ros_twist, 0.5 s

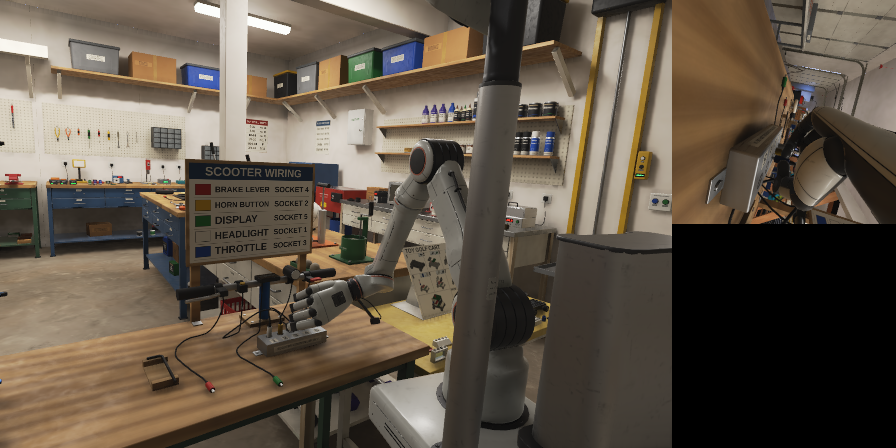R 547 253 58, 58 67 -46, -74 67 6, 0, tips 24 53 154, 26 80 156, 9 64 89, -14 61 80, -31 60 72. Camera -478 556 522, 91 -38 -16, -38 -92 5

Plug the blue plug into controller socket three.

twist: {linear: {x: 0.002, y: 0.000, z: -0.010}, angular: {x: 0.00, y: 0.00, z: 0.00}}
gripper: {position: 0.000}
thumb: {thumb_x: 0.000, thumb_y: 0.000, thumb_z: 0.000}
index: {index_x: 0.000, index_y: 0.000, index_z: 0.000}
middle: {middle_x: 0.000, middle_y: 0.000, middle_z: 0.000}
ring: {ring_x: 0.000, ring_y: 0.000, ring_z: 0.000}
little: {little_x: 0.000, little_y: 0.000, little_z: 0.000}
